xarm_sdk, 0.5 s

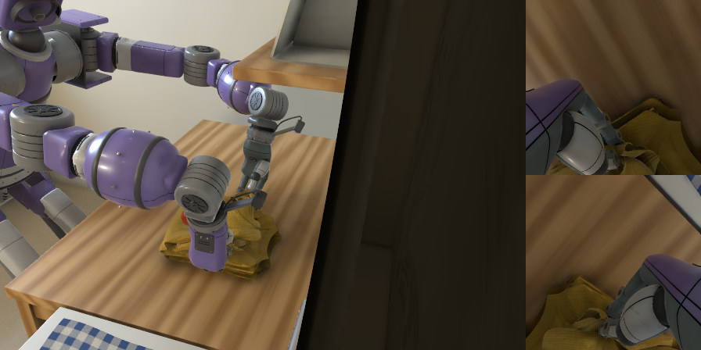R 661 -119 72, -19 82 -54, 2 -54 -84, 0, tips 17 40 125, 22 52 126, 8 50 126, -13 48 122. L 636 43 70, 7 -85 -52, 20 -50 84, 0, tips 9 -37 123, 21 -47 125, 5 -54 127, -13 -48 122. Base. Camera 965 -698 592, -33 81 -49, 92 39 3
right.set_servo_cartesian([661.5, -118.7, 72.4, -122.5, 4.8, 9.9])
right.set_gripper_position(0)
right.move_thumb(17.4, 40.4, 125.0)
right.move_index(21.6, 51.9, 126.1)
right.move_middle(8.0, 50.0, 125.6)
right.move_ring(-12.6, 47.6, 122.0)
left.set_servo_cartesian([636.1, 43.1, 70.1, 121.8, 7.9, 9.7])
left.set_gripper_position(0)
left.move_thumb(8.7, -37.5, 123.2)
left.move_index(21.2, -47.3, 124.7)
left.move_middle(4.8, -54.2, 127.1)
left.move_ring(-12.5, -48.1, 122.0)
base.move(0.0, 0.0, 0.0)

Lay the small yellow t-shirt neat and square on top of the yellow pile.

right.set_servo_cartesian([663.1, -118.2, 66.2, -121.7, 2.6, 9.6])
right.move_thumb(19.9, 79.5, 103.2)
right.move_index(18.4, 27.2, 114.1)
right.move_middle(5.3, 38.9, 119.2)
right.move_ring(-12.5, 47.3, 121.9)
left.set_servo_cartesian([637.8, 43.9, 63.3, 121.1, 6.2, 9.6])
left.set_gripper_position(2)
left.move_thumb(20.3, -73.5, 104.4)
left.move_index(17.9, -25.9, 113.5)
left.move_middle(5.0, -39.9, 119.0)
left.move_ring(-12.3, -47.6, 121.4)
base.move(-0.1, 0.1, 0.0)
